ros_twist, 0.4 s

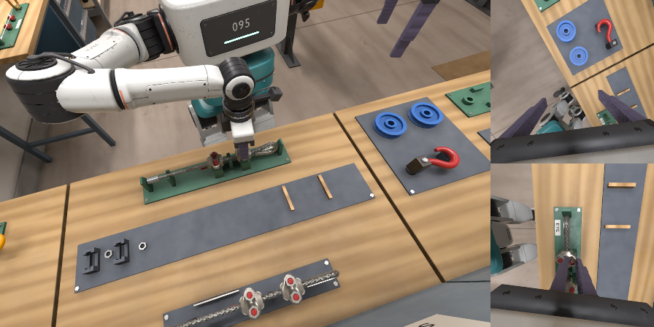R 357 -102 96, 0 0 -100, 96 -28 0, 18. L 327 327 299, 0 0 -100, 88 -47 0, 128. Base. Camera 683 -216 646, -46 16 -87, 42 91 -5

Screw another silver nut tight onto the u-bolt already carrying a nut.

right_twist: {linear: {x: 0.000, y: 0.000, z: 0.000}, angular: {x: 0.00, y: -0.01, z: -2.09}}
right_gripper: {position: 0.012}
left_twist: {linear: {x: 0.000, y: 0.000, z: 0.000}, angular: {x: 0.00, y: 0.00, z: 0.00}}
left_gripper: {position: 0.128}
cmd_vel: {linear: {x: 0.000, y: 0.000}, angular: {z: 0.000}}
